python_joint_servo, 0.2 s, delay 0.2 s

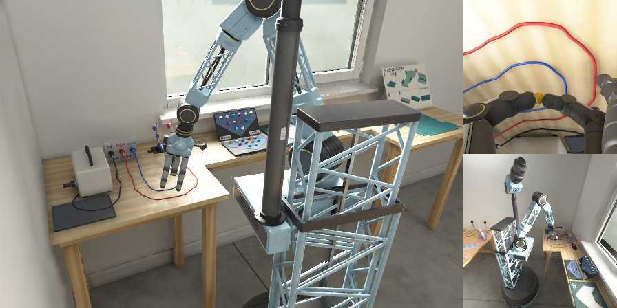R joints -29 22 19 131 -31 14 -90, 443 394 67, 19 20 -96, -95 27 -13, 8, tips 0 -18 158, 30 95 176, 0 13 160, -30 95 176. Torso joints 479. Base. Camera -785 579 773, 84 -29 -46, -31 -95 3
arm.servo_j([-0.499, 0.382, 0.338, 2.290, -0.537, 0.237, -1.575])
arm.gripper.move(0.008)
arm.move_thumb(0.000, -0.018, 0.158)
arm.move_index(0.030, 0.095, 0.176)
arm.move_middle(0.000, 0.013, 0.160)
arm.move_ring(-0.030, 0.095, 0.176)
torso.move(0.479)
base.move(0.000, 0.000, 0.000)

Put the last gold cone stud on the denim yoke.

arm.servo_j([-0.314, 0.349, 0.320, 2.331, -0.479, 0.245, -1.720])
arm.gripper.move(0.000)
arm.move_thumb(0.000, -0.012, 0.155)
arm.move_middle(0.000, 0.005, 0.156)
arm.move_ring(-0.030, 0.095, 0.177)
